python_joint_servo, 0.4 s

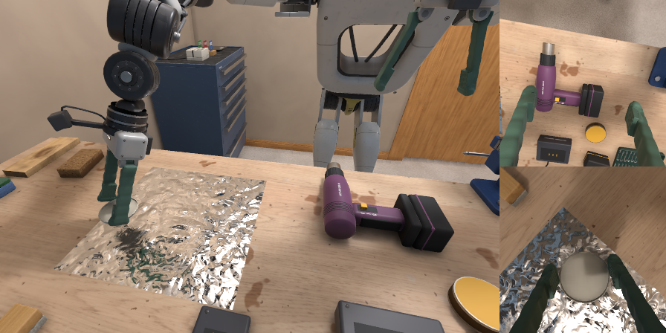R joints 120 34 -123 48 -55 2 -31, 777 -555 62, 32 -25 -91, -62 -78 0, 70. L joints 143 -4 -106 74 -81 31 167, 566 -12 262, 0 0 -100, 0 100 0, 124. Torso joints 475. Camera 1065 -214 391, -81 -19 -56, -22 98 -1
right.servo_j([2.097, 0.590, -2.152, 0.846, -0.962, 0.040, -0.536])
right.gripper.move(0.070)
left.servo_j([2.493, -0.073, -1.845, 1.290, -1.410, 0.536, 2.912])
left.gripper.move(0.124)
torso.move(0.475)

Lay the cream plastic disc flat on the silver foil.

right.servo_j([2.066, 0.544, -2.190, 0.758, -0.840, 0.164, -0.779])
right.gripper.move(0.065)
